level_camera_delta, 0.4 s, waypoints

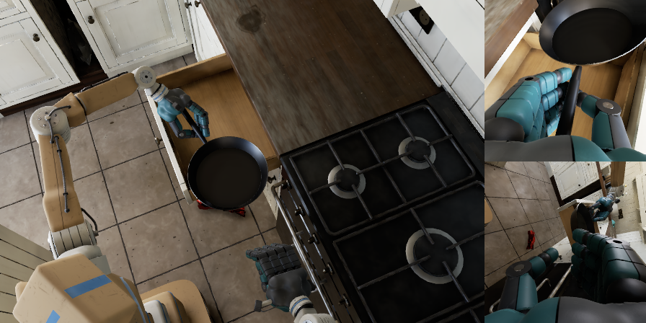R 16 1270 278, -49 45 75, 15 -80 58, 26, tips 0 -28 180, 43 24 184, 14 24 184, -14 24 184, -43 24 184. L -194 1324 750, 65 66 -36, -65 25 -71, 0, tips 0 16 176, 43 2 181, 14 2 181, -14 2 181, -43 2 181. Camera 2164, -3 90 43, 100 4 0

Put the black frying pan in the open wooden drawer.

R505500493500503500499t500500500i500500500m500500500r500500500l500500500 L475500561501497501500t500489496i500505498m500505498r500505498l500505498
